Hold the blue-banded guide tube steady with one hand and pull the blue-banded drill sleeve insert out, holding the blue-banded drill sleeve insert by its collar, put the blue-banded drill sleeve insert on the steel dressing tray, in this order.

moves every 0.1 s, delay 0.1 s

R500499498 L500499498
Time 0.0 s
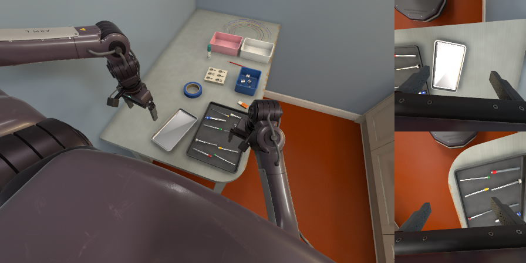C560 R547652320500600500413500550110e554624234 L449642353500600500413500550110e396546310

hold
L499499500
R501500499 L497500502501500499500
L496501504501500497500
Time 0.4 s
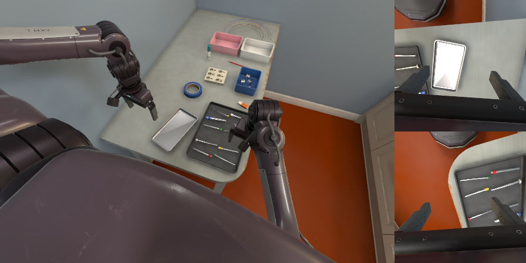C560 R547652320500600500413500550110e554624234 L448643354501600500413500550110e396547309

L496502505500500496500e497508496
L495503506500501496500e499504497
L495505508501501495500e497512497
L497508509501502494500e497518497
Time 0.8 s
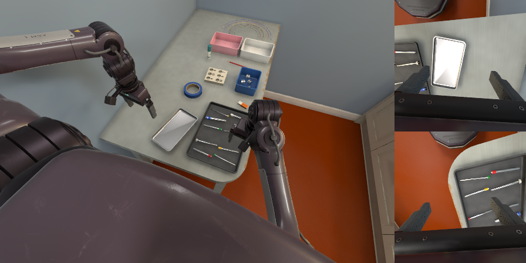C560 R547653320500600500413500550110e554624233 L447645358508600500414507551110e394553307

Re500502502 L499510509500503494500e499520497
L503512509500504493500e500523497
L508513511501505491500
L513517508500507491500
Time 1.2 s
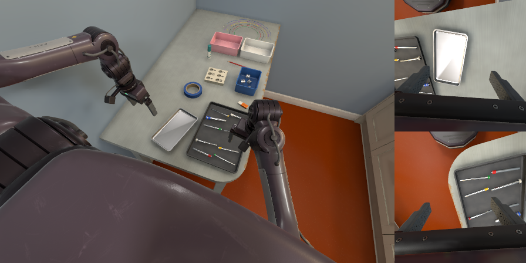C560 R547652320500600500413500550110e554623234 L448651364519598500419516556110e394562306

L519517509501509490500e510533504
L526518509502510490500e514528508
L533517509502512490500e519529511
L539515509503514491500e524529514
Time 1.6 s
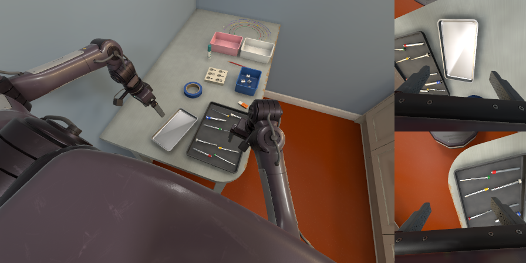C560 R547652320500600500413500550110e554624234 L460659368534594496432527569110e400576309

L544512510504516491500e528526517
L547509509505517492500e531521520
L549505509506517493500e533516521
L551501510507518493500e535511522
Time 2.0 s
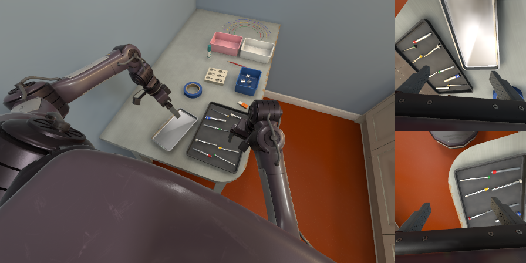C560 R547652320500600500413500550110e554624233 L480664373544589492456529585110e413585317

R500499498 L550497510507519494500e537507522
L548493509508519496500e537502522
L546490509509518497500e536498520
L542488509509517497500e535495518
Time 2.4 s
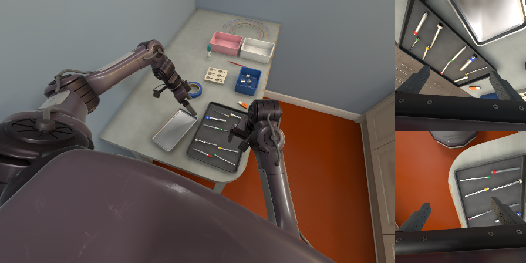C560 R546652320500600500413500550110e554623233 L502662378548587489486520597110e428586326

L537487508509516498500e533492516
L532486508509514499500e530490515
L527486507508512500500
L522487506507510500500
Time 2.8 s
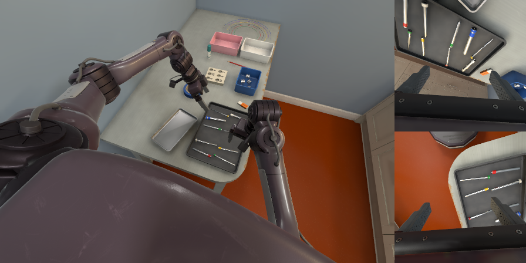C560 R546652320500600500413500550110e554623233 L515657382547587489506509599110e437584331

L518488505506509500500
L513490504505507500500
L509493502503504500500
L504496499
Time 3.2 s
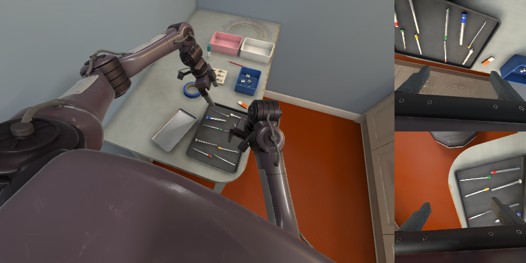C560 R546652320500600500413500550110e554624233 L522653385546588490519501598110e446580334

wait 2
L500499498
hold
R501499499
R502499503502498499500
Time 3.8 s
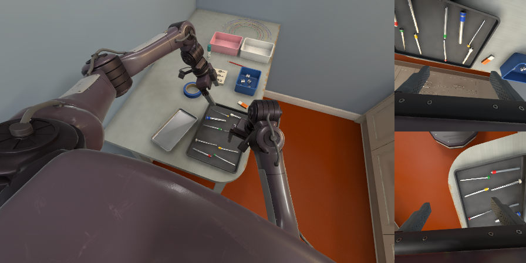C560 R546652320500600500413500550110e554624233 L523652385546588490519501598110e446580334

R503499510505495497500
R505499520507492494500
R507499529510488492500
R507497537514483490500
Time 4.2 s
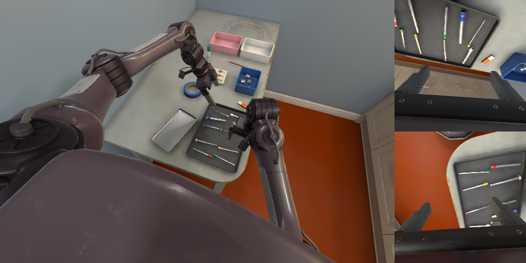C560 R548652327506599508409502541110e557622237 L523652386546588491519500598110e446580334

R504495544516479489500
R500493548517476489500
R495492549517472489500e517487520
R490492547516469490500e521484522
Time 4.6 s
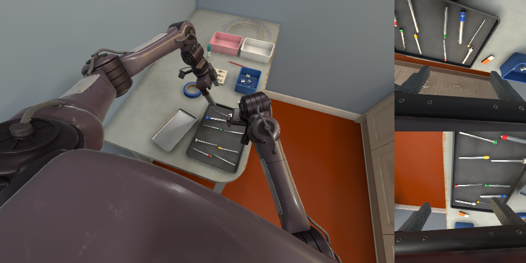C560 R549650348515592535401512510110e564618244 L523652385546588490519501598110e446580334

R485494541514466493500e522482522
R482498533511465494500e522481521
R482501522508465496500e521479521
R483504510504465499500e521476520
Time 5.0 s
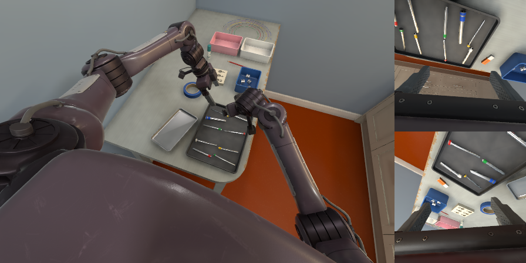C560 R543649364504583555408525470110e571612250 L523652385546588490519501598110e446580334

R488506499500467501500e520475519
R494507489496471502500e519474518
R500506481493475503500e517474516
R505503476491478505500e514475514
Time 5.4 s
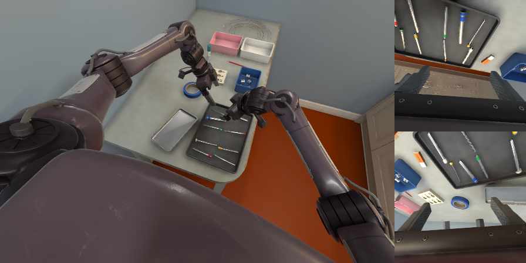C560 R537652365475583549436524427110e583599259 L523652385546588490519501598110e446580334

R509500474490482506500e512476513
R511497474490486505500e510478511
R511495476491489505500e507481510
R509493480493492504500e504484508
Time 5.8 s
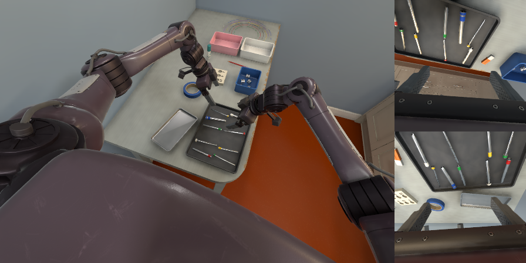C560 R541652356460586531454510412110e587593262 L522652385546588490519501598110e445580334

R507494484494495503500e502487507
R504497490496497502500
R502498495
hold
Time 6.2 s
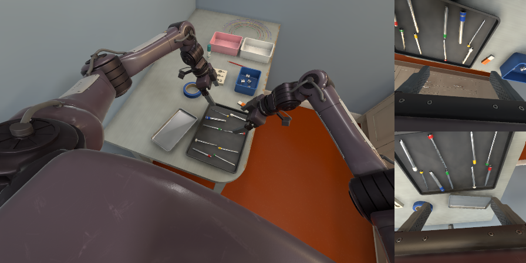C560 R544651350453586519462500408110e589588263 L522652385546588490519501598110e445580334

hold
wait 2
R500499497
R500499496
hold
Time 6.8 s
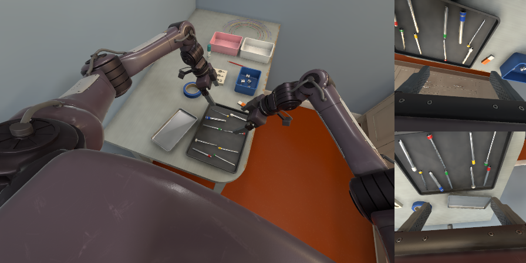C560 R544650349453586519462500408110e590588263 L522652385546588490519501598110e445580334

hold
hold
R500501498 L500502498
R500508498e498506503 L500508498e505506502
R500516498e498515503 L500516498e504515502
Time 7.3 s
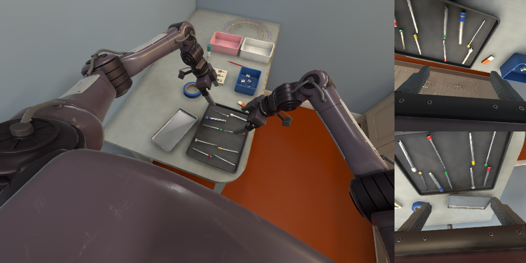C560 R544651349453586519462500407110e590588263 L522653385546588490519501598110e446580334

R501522498e498520503 L500522498e505521501
R501525498e497521502 L500526498e507522500
R500523498e497519502 L500522498e506521501
R500520498e497519503 L500519497e505520501
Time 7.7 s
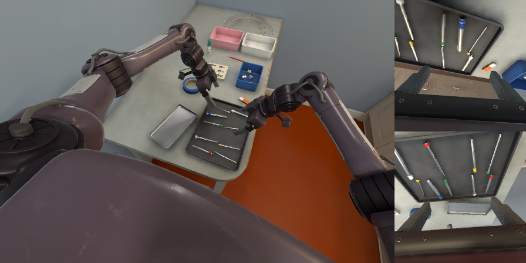C560 R544652349453586519462500408110e590588263 L522654385546588490519501598110e446579334

R500519498e497519503 L500519497e505520501
R500519497e498519503 L500520498e506520501
R500516498e499518503 L500516498e505519501
R500509498e499513503 L501509498e504514501
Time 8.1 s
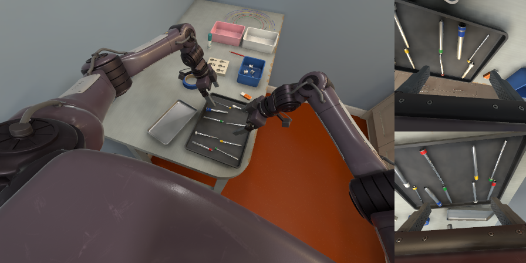C560 R544651349453586519462500407110e590589263 L523653385546588490519501598110e446580334

R500502498
hold
hold
R500500498
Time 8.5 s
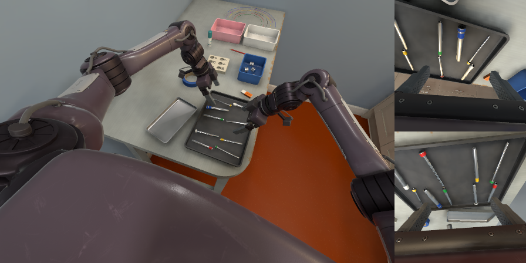C560 R544650349453586519462500408110e590588263 L523652385546588491519500598110e445579334

hold
L500500498501500500460
L500502498501500500460
L499505497500500500460
